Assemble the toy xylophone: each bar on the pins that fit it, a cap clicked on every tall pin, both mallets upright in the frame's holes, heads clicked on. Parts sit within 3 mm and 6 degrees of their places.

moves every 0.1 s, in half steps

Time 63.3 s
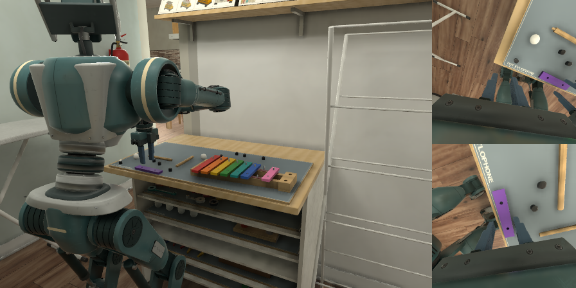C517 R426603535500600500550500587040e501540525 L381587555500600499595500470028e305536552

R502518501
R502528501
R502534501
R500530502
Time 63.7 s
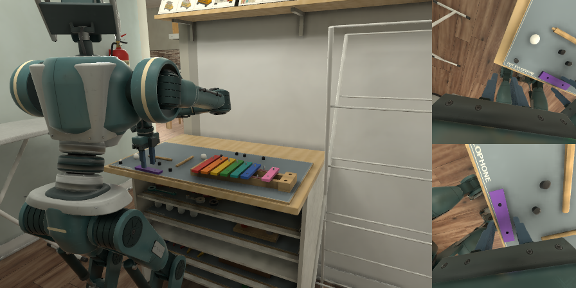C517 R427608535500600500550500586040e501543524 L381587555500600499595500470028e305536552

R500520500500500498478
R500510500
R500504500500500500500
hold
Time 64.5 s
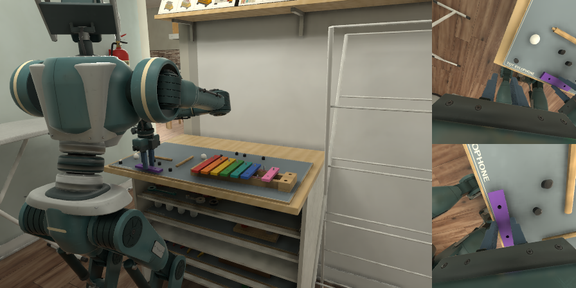C517 R428608535501600500551500586027e501543524 L381587555500600499595500470028e305536552

R552464484500520500500
R581464477500532500500
R604466470498542500500e593472425
R615470463498546500500e597468406
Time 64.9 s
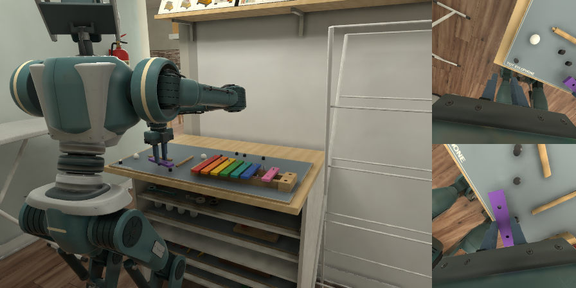C517 R444601530500600500569500572027e517537513 L381587555500600499595500470028e305536552

R619476462500548500500e593472386
R621480464500548498500e583476372
R623482463500548498500e568474361
R623484463498548499500e554470354
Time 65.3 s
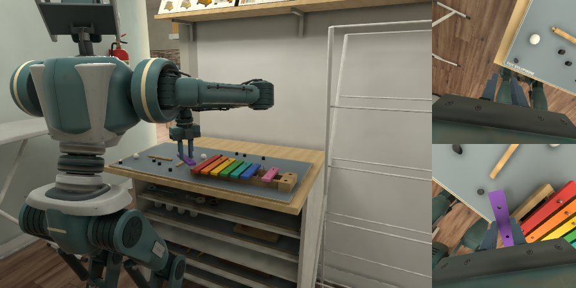C517 R471596522500600500590500543027e536531485 L381587555500600499595500470028e305536552

R623486463498550500500
R625488463500550498500
R623492463500548498500
R625494463500548498500
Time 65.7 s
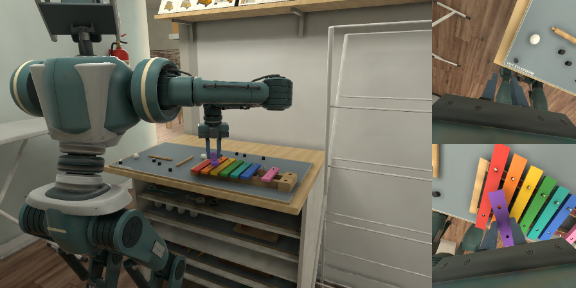C517 R498593514500600500600500506027e540527453 L381587555500600499595500470028e305536552

R625496463500548498500
R621498464500548498500
R619502464500548498500
R599508469500540500500
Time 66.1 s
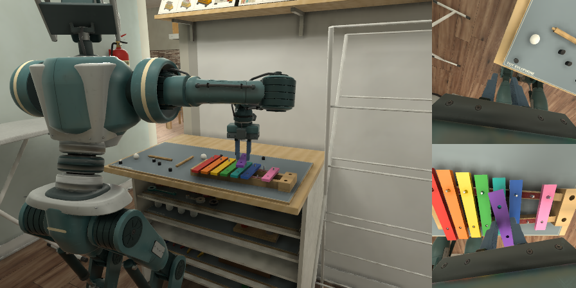C517 R525593506500600500595500470027e537524434 L381587555500600499595500470028e305536552

R583510477500532500500
R552512486500520498500
R529514491500510498500
R511510495500504498500
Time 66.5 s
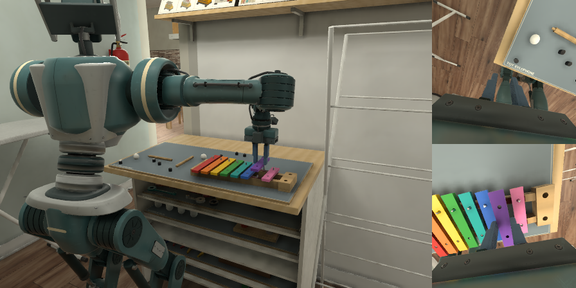C517 R538595503500600500589500454027e535523430 L381587555500600499595500470028e305536552

hold
hold
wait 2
R498502500
R498506500
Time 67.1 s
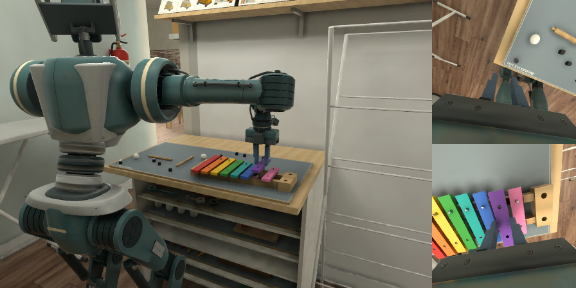C517 R538596503500600500589499454027e535523430 L381587555500600499595500470028e305536552

R498510500499500502500
R498512500
R498512500
R500510498
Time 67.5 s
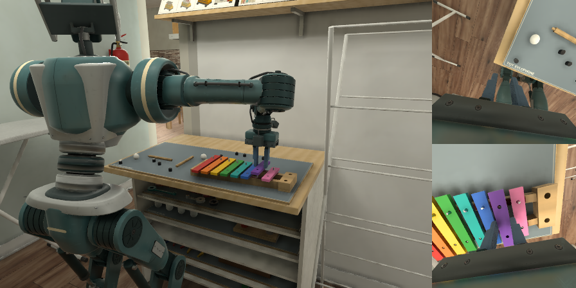C517 R538598503499600499589500454027e536523431 L381587555500600499595500470028e305536552

R500510498
R500512500
R500512502
R500510500
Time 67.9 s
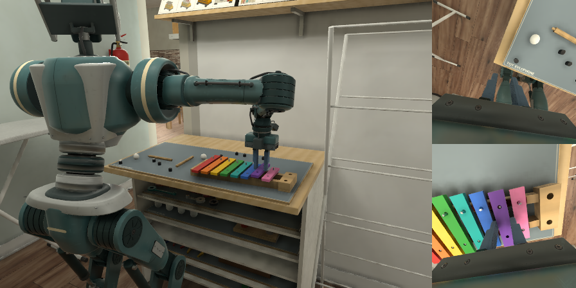C517 R538601503499600499589500454027e536523432 L381587555500600499595500470028e305536552

R500508500
hold
hold
hold
R500500500500500500510
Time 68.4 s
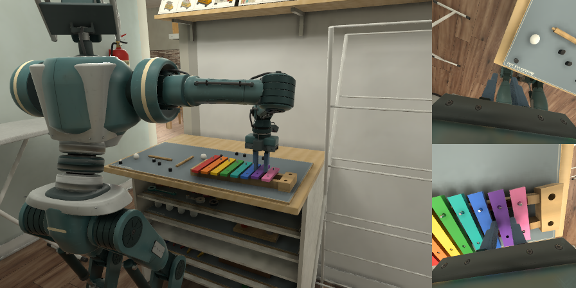C517 R538602503499600499589500454027e536523432 L381587555500600499595500470028e305536552

R500500500500500500508
hold
hold
R500496500
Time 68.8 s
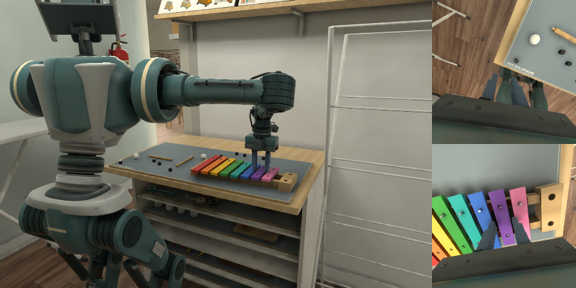C517 R538602503499600499589500454035e536523432 L381587555500600499595500470028e305536552

R500484500
R499476513500500500493
R495472538
R493476567
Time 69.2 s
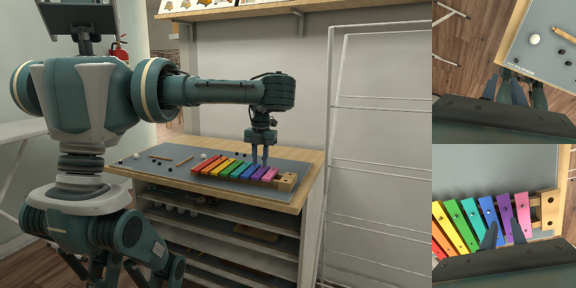C517 R537597508499600499589500454028e537524434 L381587555500600500595500470028e305536552

R491484594
R487492614e521512608 Le500502500
R486498624501500498500e514508620
R488504624
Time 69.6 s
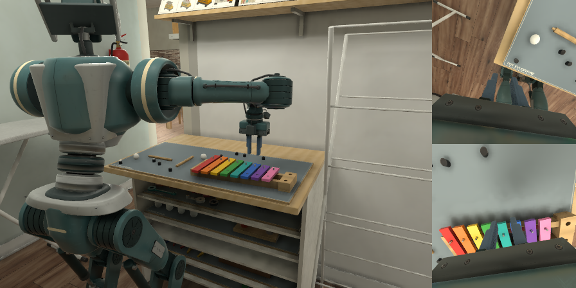C517 R534595534500600499589500454028e541526457 L381587555500600499595500470028e305536552

R485510623
R485514623
R488518624
R489520613
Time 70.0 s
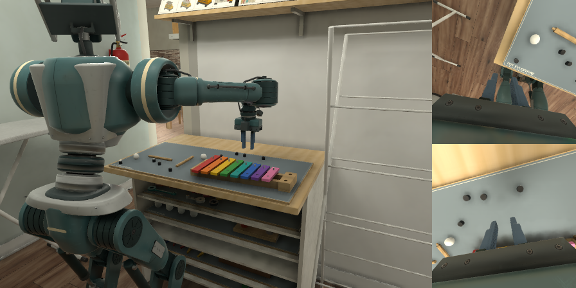C517 R531598560500600499589500453028e536530484 L381587555500600499595500470028e305536552

R489522593
R492524570
R497522542
R501516520
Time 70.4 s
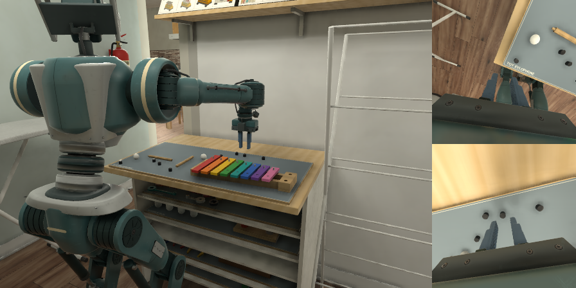C517 R529603573499600499589500453028e528533500 L381587555500600499595500470028e305536552

R502508508
hold
hold
hold
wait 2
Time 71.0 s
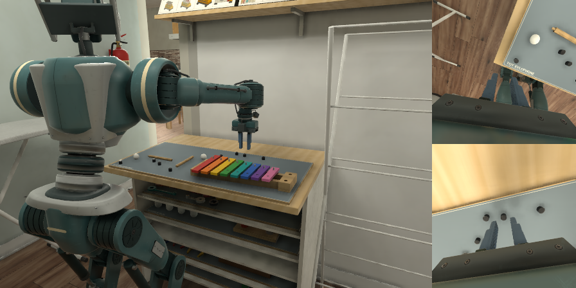C517 R529603574500600499589500454028e528534500 L381587555500600499595500470028e305536552

R498510499
R498520499501500498500
R500530500
R500534500
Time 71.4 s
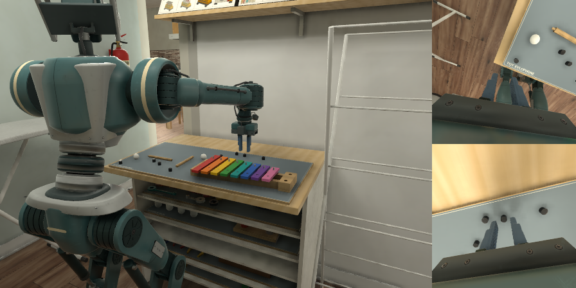C517 R529607574501600500588499453028e527535500 L381587555500600499595500470028e305536552

R500532498
R500522500500500500479
R500512500
hold
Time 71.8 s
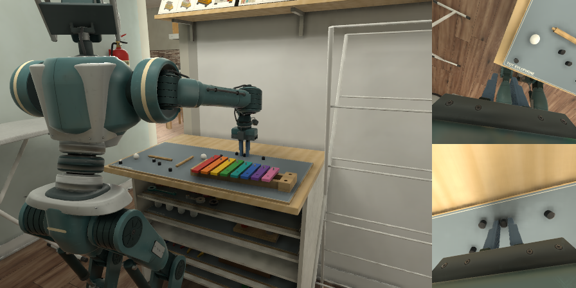C517 R529612574501600500589499453014e526538501 L381587555500600499595500470028e305536552

hold
R500498500
R500490500e502488501
R501478496
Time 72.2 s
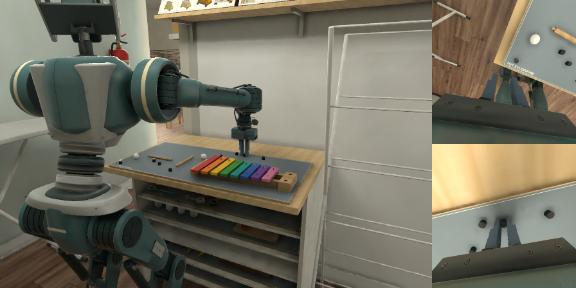C517 R529612574501600500589499453013e527537501 L381587555500600499595500470028e305536552

R503468479
R508462455
R514460427
R517462406
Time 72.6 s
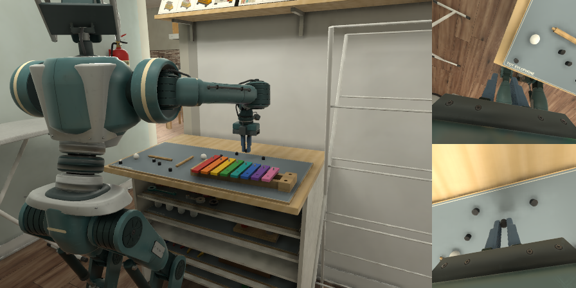C517 R531603564501600500589499453013e533532491 L381587555500600499595500470028e305536552

R520468391
R519472387499500502500
R518478385
R520482382
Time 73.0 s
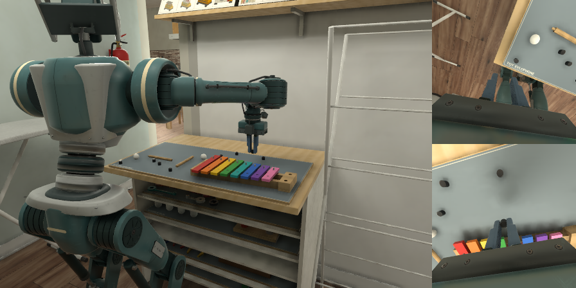C517 R536597540501600501588500453013e540528466 L381587555500600499595500470028e305536552

R521486386
R521490388
R518496401
R513502423
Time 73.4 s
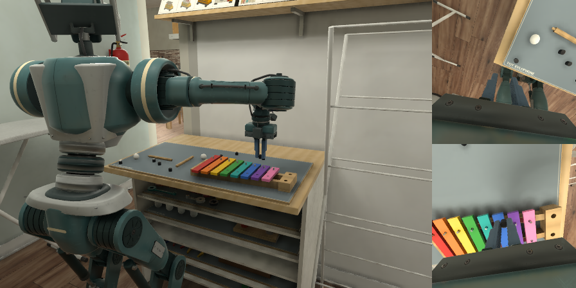C517 R540595516501600501589500453013e539525442 L381587555500600499595500470028e305536552

R510508453
R506512472
hold
hold
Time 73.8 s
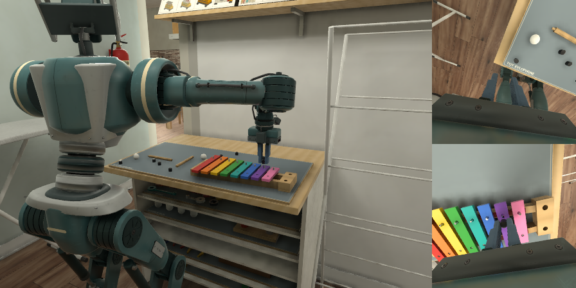C517 R541597509501600500589499454013e537524436 L381587555500600499595500470028e305536552

hold
R500500500
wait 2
R500502502
R503506503
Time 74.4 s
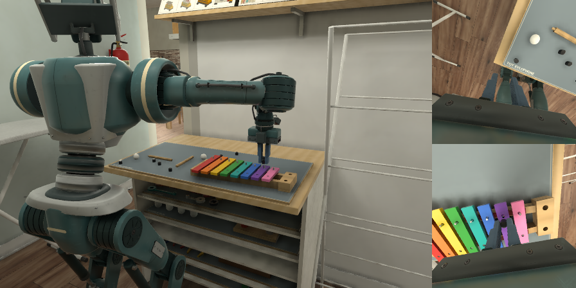C517 R542597509501600500589499454013e537524436 L381587555500600499595500470028e305536552

R503508505
R504510507
R503510505
R502510501
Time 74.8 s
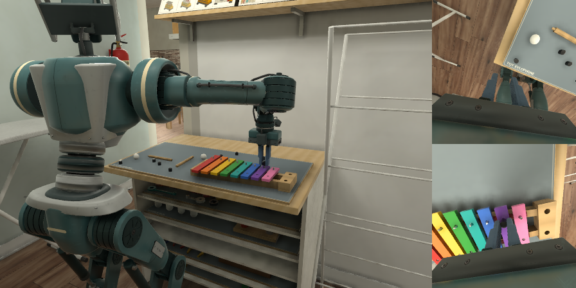C517 R542599510501600500589499454013e538525438 L381587555500600499595500470028e305536552

R500510500
R500512500
R500512500
R500510500
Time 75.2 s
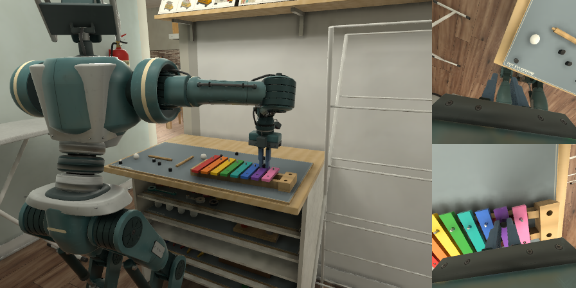C517 R542601510501600500589499454013e538525438 L381587555500600499595500470028e305536552

R500510500
R500514500
R500518500
R502502500
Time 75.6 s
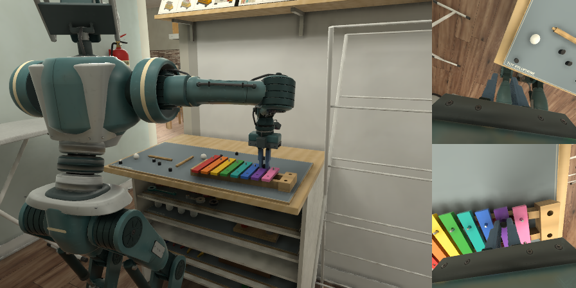C517 R542602510501600500589499453013e538525439 L381587555500600500595500470028e305536552

hold
hold
hold
hold
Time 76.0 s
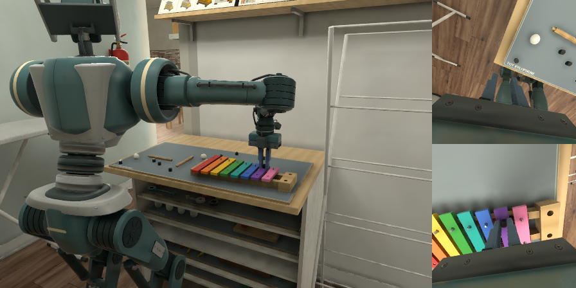C517 R542602510500600500589500454013e538525438 L381587555500600499595500470028e305536552

hold
R500500500
hold
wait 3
R500500500500500500510
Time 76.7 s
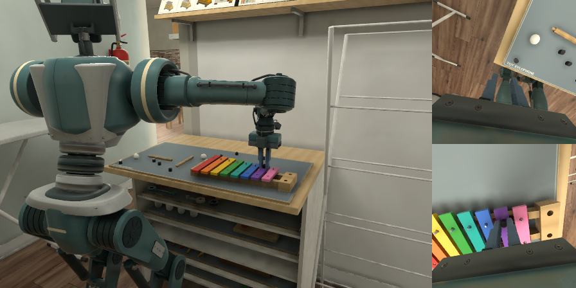C517 R542602510501600500589499454014e538525438 L381587555500600499595500470028e305536552

hold
hold
hold
R500496500
R502486500
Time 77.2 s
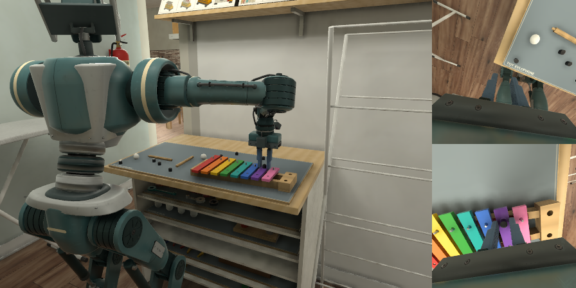C517 R542601510501600500589499454023e538525438 L381587555500600499595500470028e305536552

R499474504500500500504
R495464515
R490466535
R483478561
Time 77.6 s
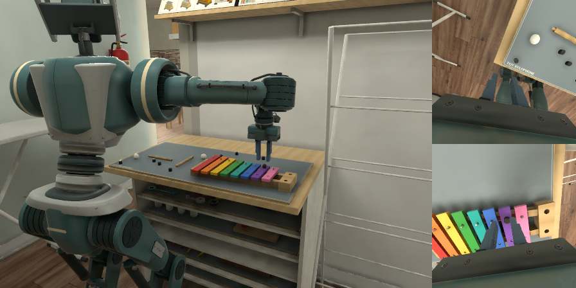C517 R541595514501600500589499454027e539525440 L381587555500600499595500470028e305536552

R475490588
R469496606
R466502611
R467508612500500500500
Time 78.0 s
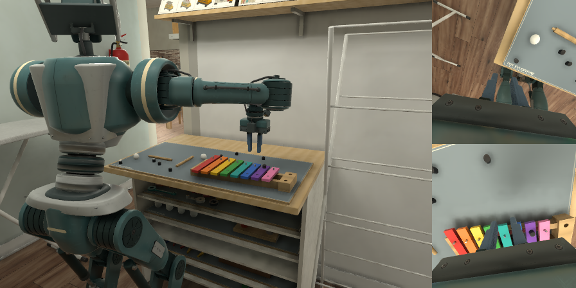C517 R535593536500600500589500453027e541528461 L381587555500600499595500470028e305536552

R467512614e486510614
R467514614e475510615
R467516612e466512611
R468522608e457514607
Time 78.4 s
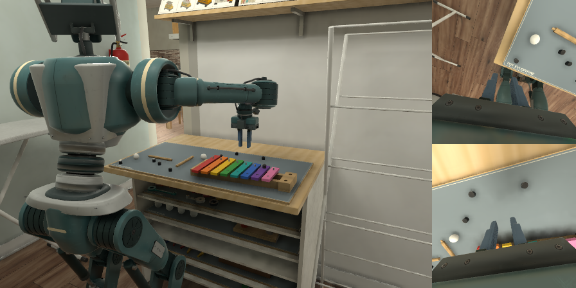C517 R527597561500600499588500453027e535531487 L381587555500600500595500470028e305536552

R472524599
R476524584
R485524559
R493522532
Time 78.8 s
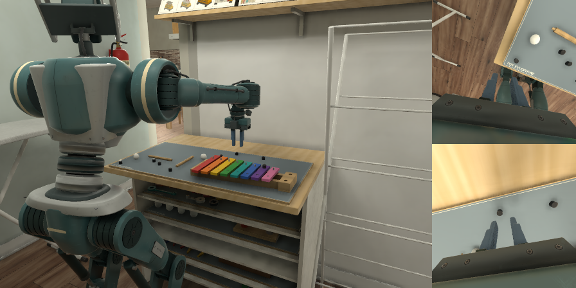C517 R521602579500600499588500453027e525534505 L381587555500600499595500470028e305536552

R497516515
hold
hold
hold
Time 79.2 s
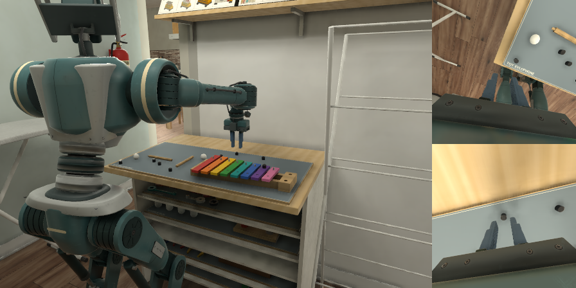C517 R520604581500600499588500453027e523535507 L381587555500600499595500470028e305537552

hold
hold
R500508500
R500518500
R500528500
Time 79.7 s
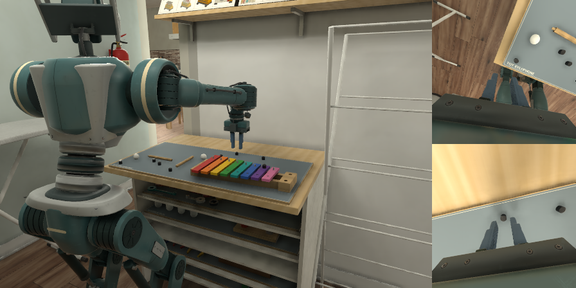C517 R521605581500600500588500453027e523536507 L381587555500600499595500470028e305537552

R500534500
R500532500
R498522500500500500479
R500512500
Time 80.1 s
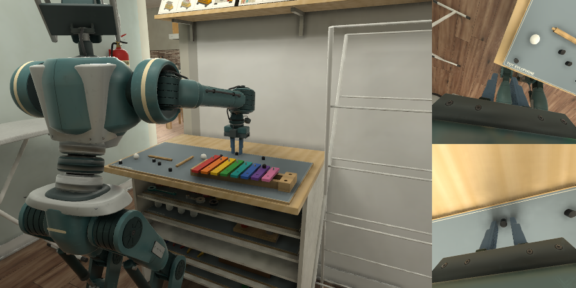C517 R520612581500600499588500453027e521539508 L381587555500600499595500470028e305537552

hold
hold
hold
hold
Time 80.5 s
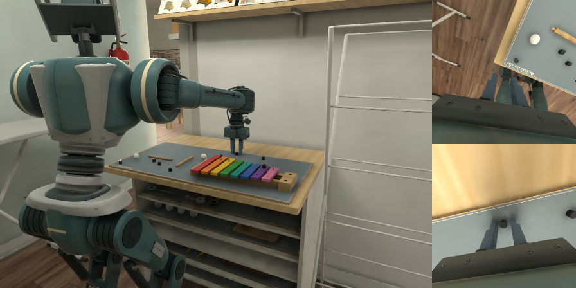C517 R521612581500600499588500453025e521539508 L381587555500600499595500470028e305537552

hold
hold
R500498500
R500488500
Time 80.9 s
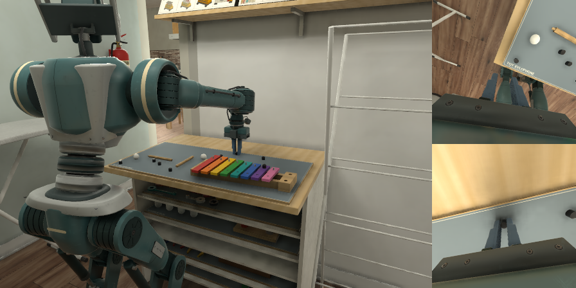C517 R521612581500600499588500453014e521539508 L381587555500600499595500470028e305537552

R501478496
R503468477
R507462451
R515460425
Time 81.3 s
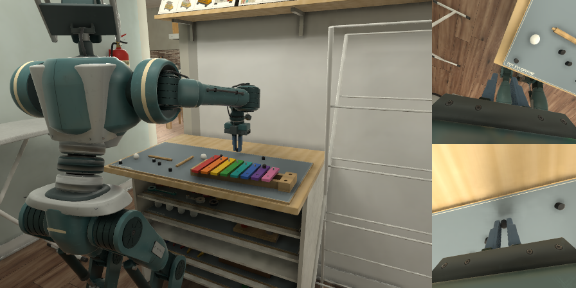C517 R521605575500600500588500453013e527536502 L381587555500600499595500470028e305537552

R519464403
R519468389499500502500
R520472382
R521476380
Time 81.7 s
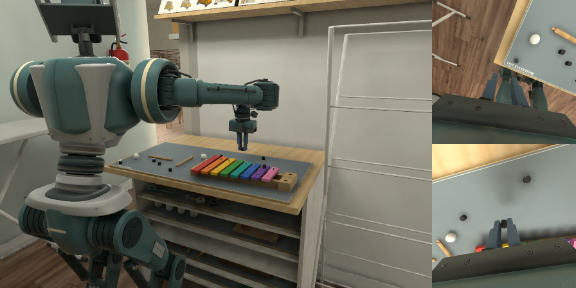C517 R526598552500600500588500453013e538531479 L381587555500600499595500470028e305537552

R522482382
R522486382
R520490384
R516496400
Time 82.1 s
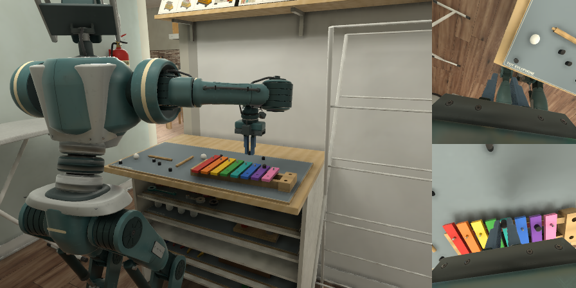C517 R531595527500600500588500453013e540527453 L381587555500600499595500470028e305537552

R512504421
R511510448
R506512472
R502508489
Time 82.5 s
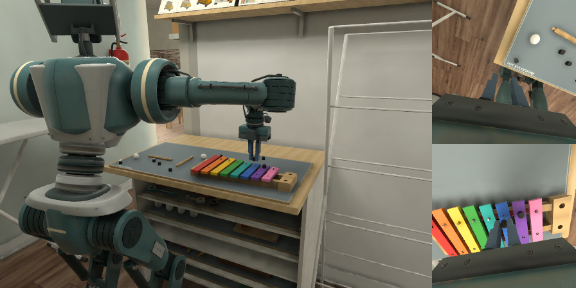C517 R533596515500600500589500453013e539526441 L381587555500600499595500470028e305537552

R501502496
hold
hold
hold
R500502502
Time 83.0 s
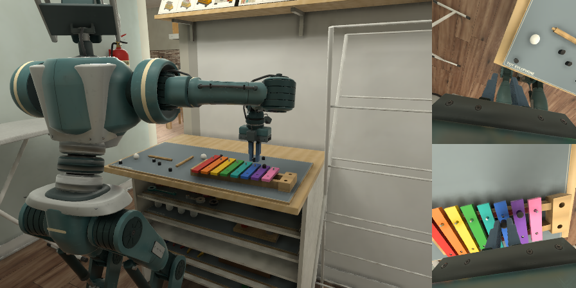C517 R534596514500600499589500453013e539525441 L381587555500600499595500470028e305537552

R503506505
R503508505500500502500
R503510505
R505510505
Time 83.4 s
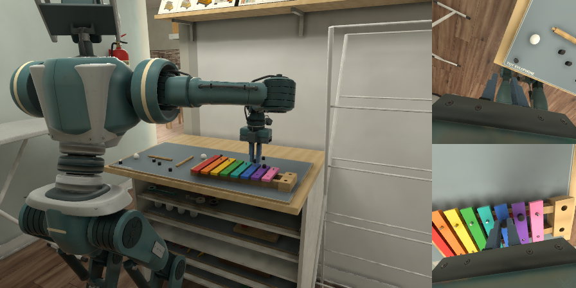C517 R534598515499600500588501453013e539526442 L381587555500600499595500470028e305537552

R503510503
R500510500
R500510500
R500512500
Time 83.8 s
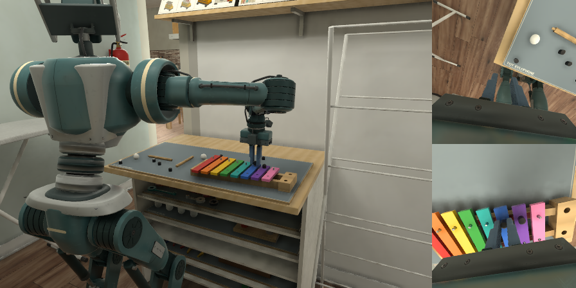C517 R534601516499600500589501454013e539526443 L381587555500600499595500470028e305537552

R500512500
R502512500
R502512500
R502516500
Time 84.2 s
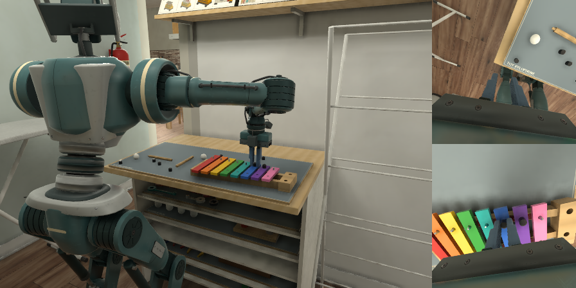C517 R534602516499600500589501453013e539527443 L381587555500600500595500470028e305536552

R501520498
R502502500
hold
hold
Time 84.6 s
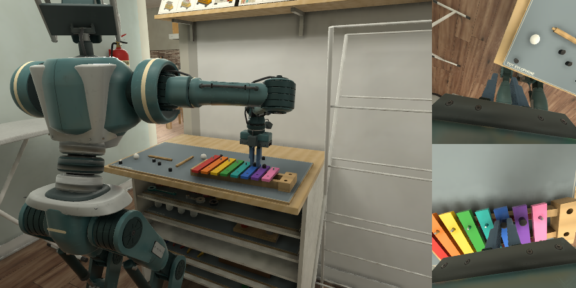C517 R534602516499600500589501454013e539527443 L381587555500600499595500470028e305537552

hold
hold
hold
R500500500
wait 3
R500500500500500500510
hold
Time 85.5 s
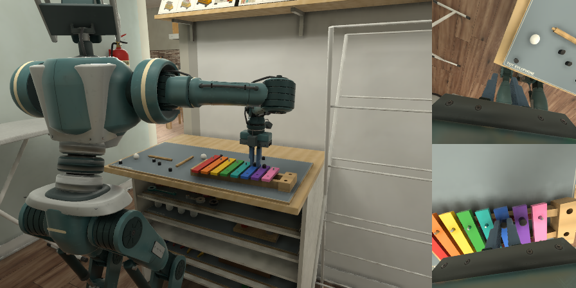C517 R534602516499600500589501453013e539527443 L381587555500600499595500470028e305537552

hold
hold
R500498500
R502488500
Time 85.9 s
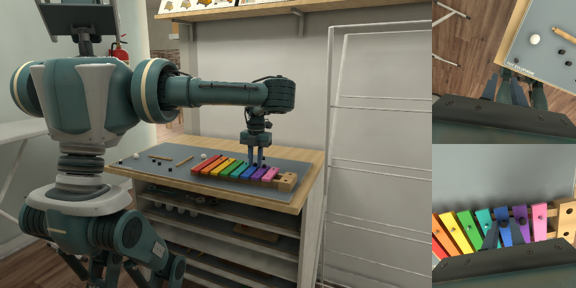C517 R534601516499600500589501453023e539527443 L381587555500600499595500470028e305537552

R498476500500500500504
R485468506
R467466516
R435474530
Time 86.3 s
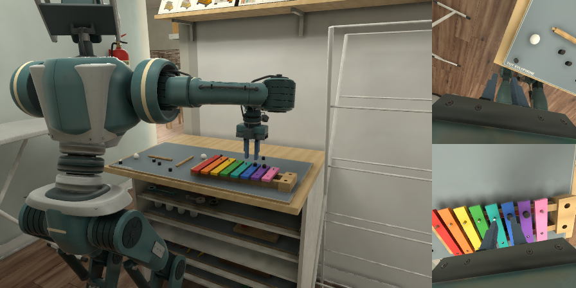C517 R529595518499600500588501453027e539526444 L381587555500600499595500470028e305537552

R407484540
R390492548
R381498552
R379502553e498518605
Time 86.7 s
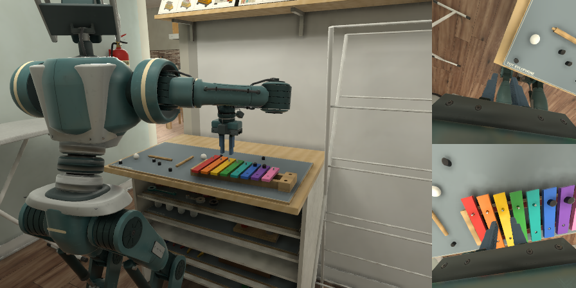C517 R504593528499600500588500453027e541530460 L381587555500600499595500470028e305537552

R377504553e486518618
R379506555e475518623
R379508555
R379510553500500500500
